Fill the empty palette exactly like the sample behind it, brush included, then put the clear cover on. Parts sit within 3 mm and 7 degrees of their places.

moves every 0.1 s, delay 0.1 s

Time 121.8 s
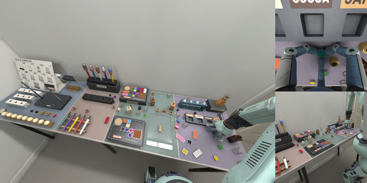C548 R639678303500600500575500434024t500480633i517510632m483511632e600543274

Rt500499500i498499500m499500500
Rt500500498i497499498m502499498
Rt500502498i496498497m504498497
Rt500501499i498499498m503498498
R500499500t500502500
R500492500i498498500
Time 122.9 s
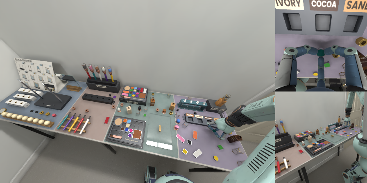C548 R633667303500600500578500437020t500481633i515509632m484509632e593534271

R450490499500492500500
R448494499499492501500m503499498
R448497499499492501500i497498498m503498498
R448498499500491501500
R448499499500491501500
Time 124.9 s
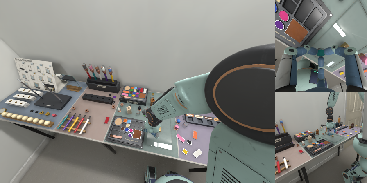C548 R518661303501600501600499505020t500481632i515508632m484509632e537521268

R447501500499491501500
R447502500500491501500
R447504500500492501500
R448506500500493501500
R450509500500493501500
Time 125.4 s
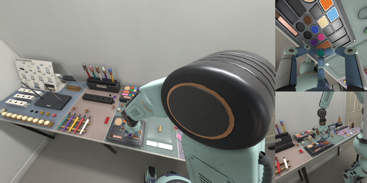C548 R488662303500600500598500521020t500481632i515508632m484509632e521526270

R456513499500494501500
R472518499500496501500
R487519500500497501500
R496511501t500502499i498498499m503498498
R499503501i499498499m502498498
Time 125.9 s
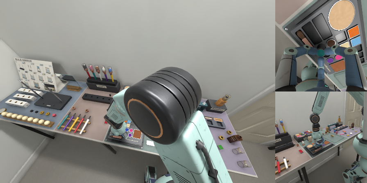C548 R469670303500600500595500531020t500481632i515508632m484509632e508535274

R501501500500500500500
hold
Rm502499499
R501502500
R503505501
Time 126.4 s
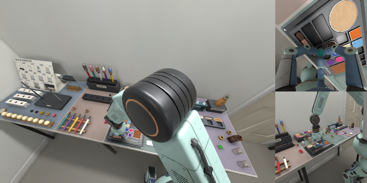C548 R469671303500600500595500531020t500481632i516508632m484508632e508536274

R502507501
R501507500
R500504500
hold
Ri497499499
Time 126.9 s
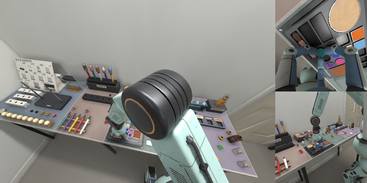C548 R470673303500600500595500531021t500481632i516507632m485508631e507537276

Ri496498498
Rt500502499i497499499
Rt500501500i499499500m501500500
Rt500499500i501500500m499501500
Rt500497500i503502500m497502500
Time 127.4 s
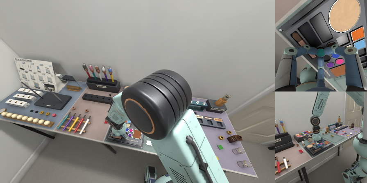C548 R470673303500600500595500531021t500481633i516507632m485508631e507537276

Rt500494500i505503500m495503500
Rt500488501i511507500m489506501
Ri509507501m490506502
Rt500494500
hold
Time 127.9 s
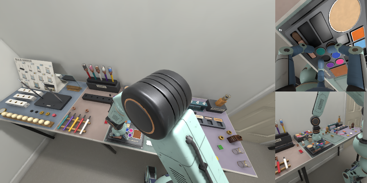C548 R470674303500600500595500531042t500470633i525513632m476513632e507537276

Ri502502500
R500498500m499501500
R500492500
R500485500
R500476500
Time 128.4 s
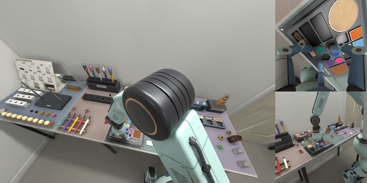C549 R470671303500600500595500531049t500468633i528516633m472516633e507536275

R500469500
R500468500
R500474500i499500500
R500485500
hold
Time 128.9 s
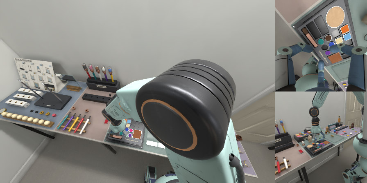C548 R470656303500600500595500531049t500468633i528516633m472516633e514528269

hold
hold
hold
B499503500
B498507500
B498513500
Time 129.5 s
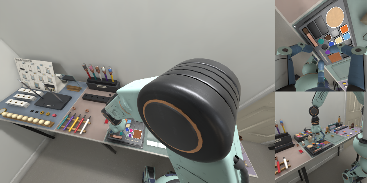C549 R470656303500600500595500531048t500468633i528516633m472516633e514528268

B497518500
B496522500
B495526501
B494530501
B494532500
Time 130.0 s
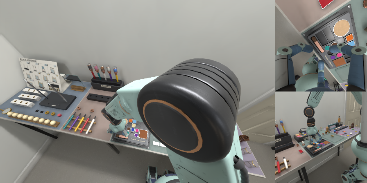C548 R470656303500600500595500531048t500468633i528516633m472516633e516528268

B494535500
B493535501
B493536501
B494535500
B494535500
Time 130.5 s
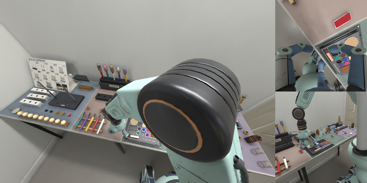C548 R470656303500600500595500531048t500468633i528516633m472516633e516528268

B494533501
B494530501
B495526500
B496523500
B497518500
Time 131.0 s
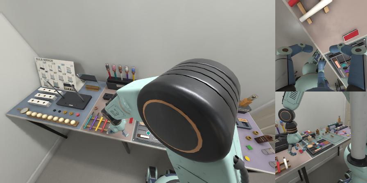C548 R470656303500600500595500531048t500468633i528516633m472516633e516527268

B497513500
B498508500
hold
hold
hold
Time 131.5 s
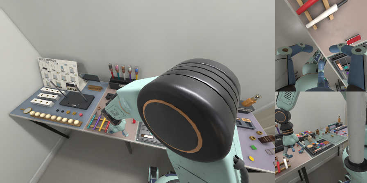C548 R470656303500600500595500531048t500468633i528516633m472516633e514527268

R508502509500503500500
R515504518500507500500
R522505526500512500500
R527506531500516500500
R528508532500517500500
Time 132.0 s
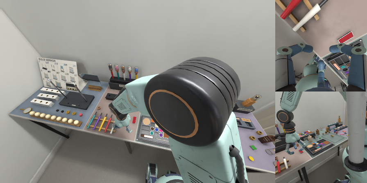C548 R478658312500600500598500518048t500468633i528516633m472516633e517529272

R527510531501517500500
R526514530501517499500
R524517528500516499500
R517519520500512500500
R508518510501506500500
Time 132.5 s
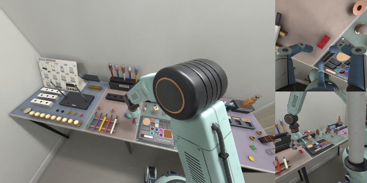C549 R492665328500600499599500487048t500468633i528516633m472516633e522534282

R503512503
hold
hold
hold
hold
hold
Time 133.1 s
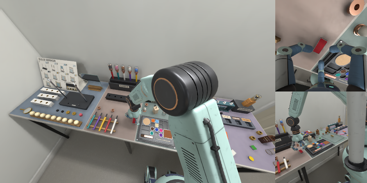C548 R493669329500600500599500483048t500468633i528516633m472516633e522538285

R499500500
R499500500500501500500
hold
hold
R501509500500499500500
R502518500
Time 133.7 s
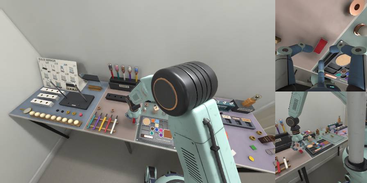C548 R493670329500600500599500483048t500468633i528516633m472516633e522538285

R502519500
R501516500
R500509499
R500503500
hold
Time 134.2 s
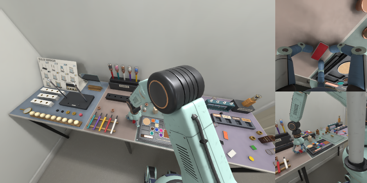C549 R494678329500600500599500483048t500468633i528516633m472516633e520543289

hold
Rt500505500i495497500m505497500
Rt500511500i490494500m510494500
Rm510494500
Ri496497500m505497500
Rt500501499i499498499m501499499
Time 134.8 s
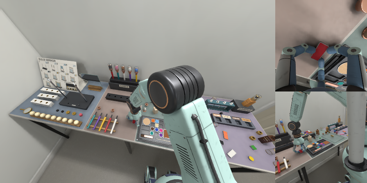C548 R494677329500600500599500483033t500475634i520513633m480513634e520543289

Rt500503497i497497497m503497497
Rt500504497i496496497m504496497
R500500500i496496497m504496497
Rt500505498
hold
R500499500
R500492500
R502484500
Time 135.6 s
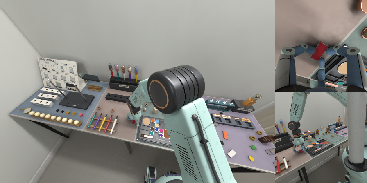C549 R494677329500600500599500483029t500475633i518512631m483512632e521543289

R512476497
R524473495
R535478494
R543485492500501500500
R546491491
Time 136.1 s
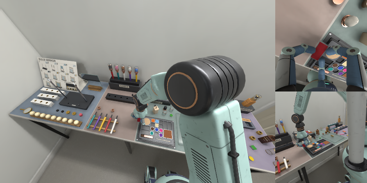C548 R506665327500600500599500483029t500475633i517512631m483512631e528533283

R547495491499501499500
R548499491499502499500
R548500491
R548502491500501500500
R547503491
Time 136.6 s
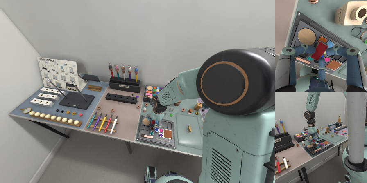C549 R532663321499600500598501481029t500475633i517512631m483512631e542527278

R545507491500501499500
R540510492500501499500
R527514495
R514515497
R504510499
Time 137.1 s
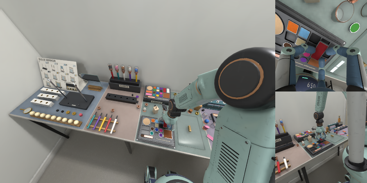C548 R552669317499600500598501479029t500475633i517512631m483512631e552527279

hold
R500500500
hold
hold
R501503501
R503507500
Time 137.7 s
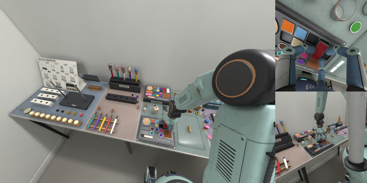C548 R553670317500600500598500480029t500475633i517512631m483512631e553529281

R503509500
R501508500
R500505500
hold
hold
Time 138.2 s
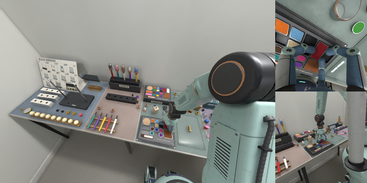C549 R554674317500600500598500480028t500475634i517512631m483512631e554531284

Rt500505497
Rt500502497i502499500m498499500
R500500500t500497499i507502501m493502501
Rt500494501i510504502m489504502
Rt500494500i509504502
hold
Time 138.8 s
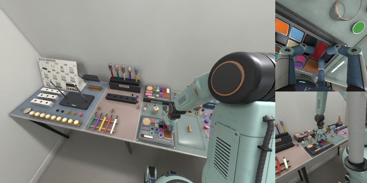C548 R554674317500600500598500479037t500472633i522513632m478513632e554531284

hold
hold
R500498500
R501489499
R505480497500498500500
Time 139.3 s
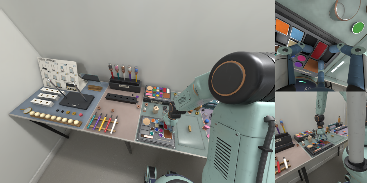C549 R554673317500600500598500480047t500468633i527516633m473516633e554531283

R519477491500494500500
R534477484500490500500
R544483479500487500500
R548490478500485500500
R549495477499484500500
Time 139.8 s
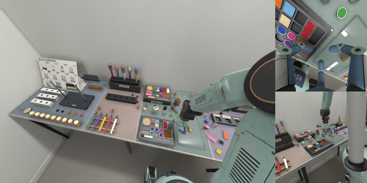C548 R570662309499600501600501496047t500468633i527516633m473516633e559523272

R549497477499483499500
R549498477500482499500
R550499477500481499500
R549501477500481499500
R548501477500481499500
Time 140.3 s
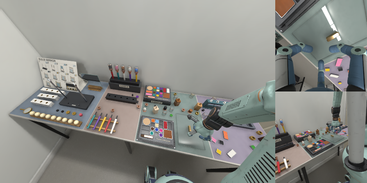C548 R596661296499600501596500529047t500468633i527516633m473516633e571521265

R548501478499481499500
R548501478499481499500
R550501477500481499500
R549502477500482499500
R550503476499483499500
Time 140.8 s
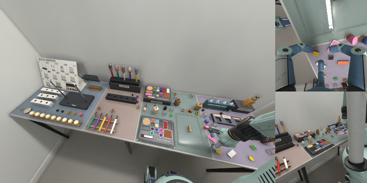C549 R623661282499600501579500561047t500468633i527516633m473516633e584523260

R549505477499484499500
R548508478500485499500
R543512480500487499500
R530516486499491499500
R515517493499495499500
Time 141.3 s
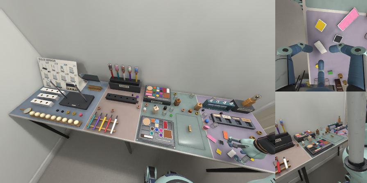C548 R648666270500600501560500580047t500468633i527516633m473516633e600530255

R505511498
hold
R500501500500500500500
hold
R500500500
R499501500
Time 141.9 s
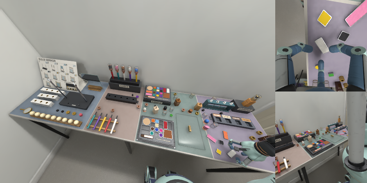C548 R650670269500600500557500582047t500468633i527516633m473516633e605534255

R499509499500499500500
R499517498500498500500
R500519499
R499516500
R500509500
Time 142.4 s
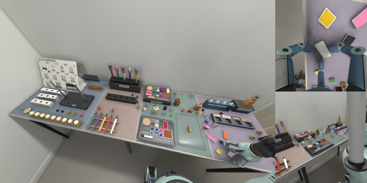C548 R650676269500600500556500583047t500468633i527516633m473516633e608538257

hold
hold
hold
Rt500512500i490494500m510494500
hold
Rt500506500i495497500m505498500
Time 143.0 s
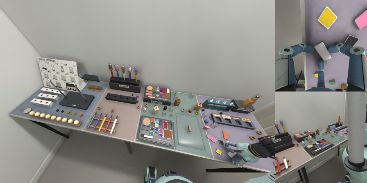C548 R650678268500600500556500583037t500474633i523513633m477513633e610539257

Rt500499499i498499498m501500499
Rt500501498i495497496m503500498
Rt500502498i493496496m505499497
Ri494496497
hold
Rm504500499
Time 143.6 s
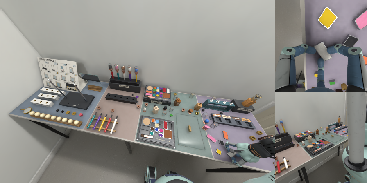C548 R650678269500600500556500583032t500476632i522513633m480510632e610539257

hold
R499495500
R499487500i495497498m502501500
R493478503500497500500
R482471509500494500500t500501500m501502500
R470472516500491500500i495496497
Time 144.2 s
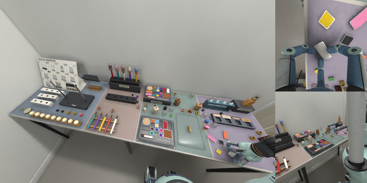C548 R649672269500600500554500584031t500477632i522513633m481510632e606535256

R461479520500489500500m502502500
R457487522500488501500i494496497m503501499
R454492524500487501500t500502499
R453496524500487501500i493497497m504499498
R452497524500486501500
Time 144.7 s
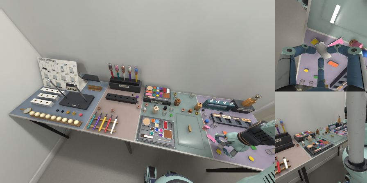C548 R628662280500600500536500593031t500476632i522512633m481510632e588525259

R454499523500486500500
R454500523500485500500
R454500524500485501500
R453500524500485501500
R453500524501486501500
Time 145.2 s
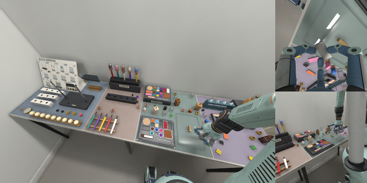C548 R602661294501600499509501600030t500477632i522513633m482509631e575522264

R453501524501486501500
R454503524500487501500
R454504524500487501500
R454507524500488501500
R457511522501490501500
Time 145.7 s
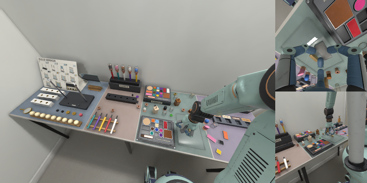C548 R576662307501600500482501598030t500477632i522513633m482509631e563522270

R467516517501492501500i494495496m502502499
R482519511500495501500
R493516504500497501500
R498508501
Ri493497496m502500499
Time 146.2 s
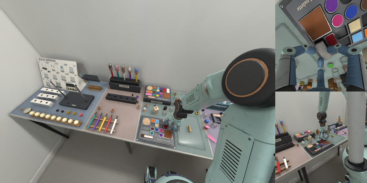C549 R561670315500600500469500595030t500477632i522512633m482509631e557528280

hold
hold
R502503500
R502505499500501500500
R501506499
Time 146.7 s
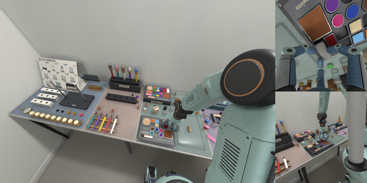C548 R562671315500600500469500595030t500477632i522513633m481509631e558529281

R501506500
R500504500
R500502500
hold
hold
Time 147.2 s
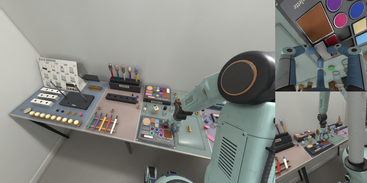C548 R562673315500600500470500595030t500477632i522512633m481508630e558530282

Ri495497498m502501500
Rt500501500i498499500m501500500
Rt500499500i501501500m499501500
Rt500496500i503502500m497502500
Rt500494500i505503500m495503500
Rt500492500m492505501
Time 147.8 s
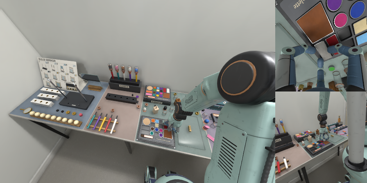C548 R562674315500600500470500595034t500475632i524513633m480509630e558531282

Rm494505502
Rm496504502
Ri501501499m498503501
hold
R500498500
R501490500
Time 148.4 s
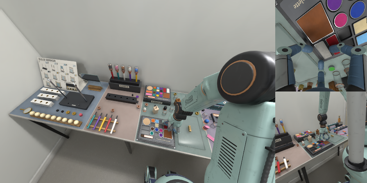C548 R562674315500600500470500595048t500468632i528516633m473515632e558531283

R505482499
R518478497500501500500
R532479495500502500500
R542485493500502500500
R548490493500503500500
